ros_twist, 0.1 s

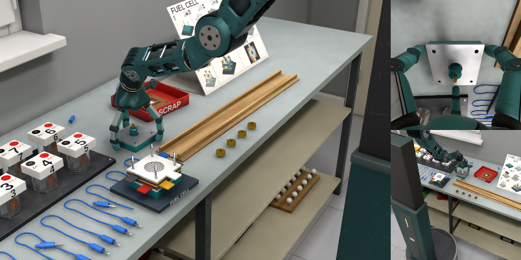R 576 -16 21, 0 0 -100, -87 49 0, 119, tips 0 -68 152, 58 34 153, -59 34 152. Base. Camera -341 933 744, 53 -70 -48, -80 -60 0

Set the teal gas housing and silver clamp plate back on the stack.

twist: {linear: {x: 0.000, y: 0.000, z: 0.000}, angular: {x: 0.00, y: 0.00, z: 0.00}}
gripper: {position: 0.119}
thumb: {thumb_x: 0.000, thumb_y: 0.000, thumb_z: 0.000}
index: {index_x: 0.000, index_y: 0.000, index_z: 0.000}
middle: {middle_x: 0.000, middle_y: 0.000, middle_z: 0.000}
cmd_vel: {linear: {x: 0.000, y: 0.000}, angular: {z: 0.00}}
